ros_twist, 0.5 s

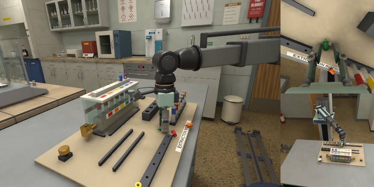R 609 421 903, -1 0 -100, 49 -87 -1, 31. Base. Camera 457 888 1193, 44 -84 -32, -89 -45 -3

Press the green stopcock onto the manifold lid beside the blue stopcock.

twist: {linear: {x: 0.000, y: 0.000, z: -0.001}, angular: {x: 0.00, y: 0.00, z: 0.00}}
gripper: {position: 0.000}
cmd_vel: {linear: {x: 0.000, y: 0.000}, angular: {z: 0.000}}
